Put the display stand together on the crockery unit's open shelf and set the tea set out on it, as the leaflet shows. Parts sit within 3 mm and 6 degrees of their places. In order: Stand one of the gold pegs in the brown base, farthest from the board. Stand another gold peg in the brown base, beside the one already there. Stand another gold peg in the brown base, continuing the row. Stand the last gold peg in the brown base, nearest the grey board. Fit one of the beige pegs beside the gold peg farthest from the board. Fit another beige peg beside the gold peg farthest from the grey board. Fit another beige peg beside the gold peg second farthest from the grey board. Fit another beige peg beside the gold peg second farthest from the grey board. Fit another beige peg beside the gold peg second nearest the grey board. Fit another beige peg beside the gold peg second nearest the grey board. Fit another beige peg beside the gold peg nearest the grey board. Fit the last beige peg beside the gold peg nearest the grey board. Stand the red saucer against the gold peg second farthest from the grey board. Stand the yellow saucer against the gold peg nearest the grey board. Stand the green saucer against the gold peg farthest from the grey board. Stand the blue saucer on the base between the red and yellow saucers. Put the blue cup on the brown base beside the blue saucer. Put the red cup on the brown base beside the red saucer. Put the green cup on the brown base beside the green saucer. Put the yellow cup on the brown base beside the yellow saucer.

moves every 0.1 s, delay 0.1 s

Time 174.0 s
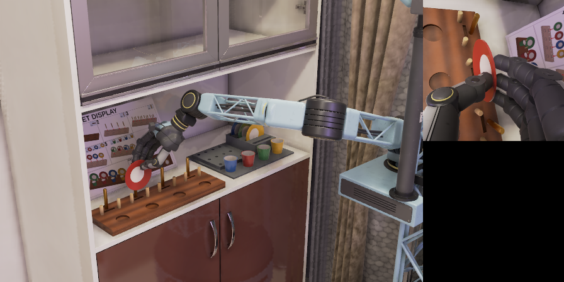C522 R436707705433574497457464583000t500489675i530507677m500510678r470507677e576646640

R499503501501499501500
R498504501501499501500
R498505501501499501500
R499505500
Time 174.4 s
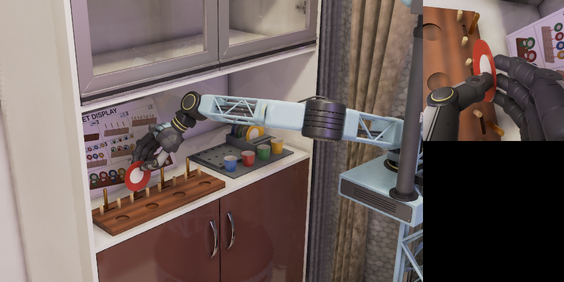C522 R435708706432573497457463582000t500489675i530507677m500510678r470507677e576647640

R500505500
R500505501
R501505501
R501506500m500482491
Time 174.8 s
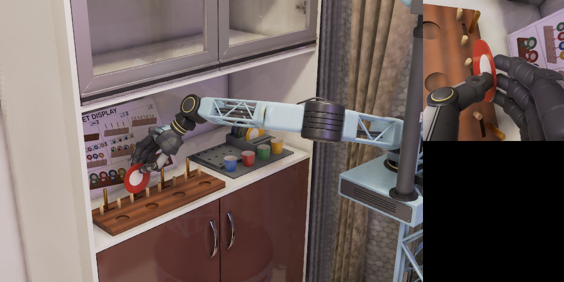C522 R435710706432573497456462582000t500489675i530507677m500510678r470507677e575648640

R501506500
R500505500e499506498
R500505500
R500506500
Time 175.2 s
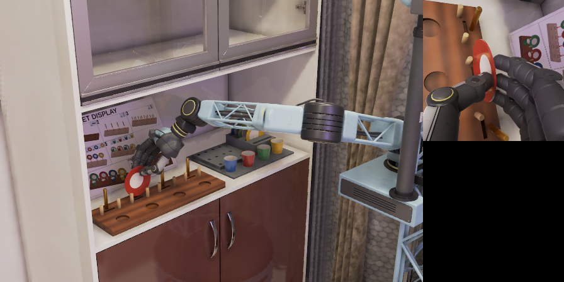C522 R435713706432573497456462582000t500489675i530507677m500510678r470507677e575650639

R501505500
R501504501
R500505500
R500505500
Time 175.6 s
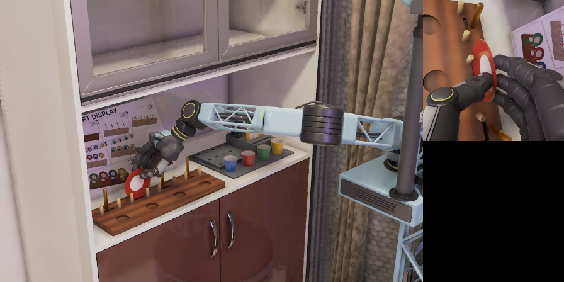C522 R435716706432573497456462582000t500489675i530507677m500510678r470507677e575650639

R501504500
R501502500
R501501500
hold
